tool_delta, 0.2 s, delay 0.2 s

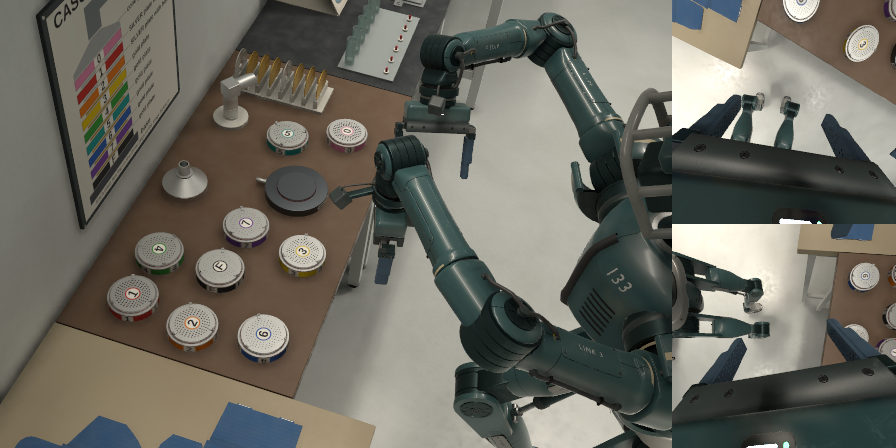R 265 1065 1092, 2 86 -50, -100 0 -4, 110. L 170 1070 905, 0 100 0, 5 0 100, 110. Base. Camera 2141, 6 74 66, 100 -9 0

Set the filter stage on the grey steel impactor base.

R500500500 L500500500 B522479501
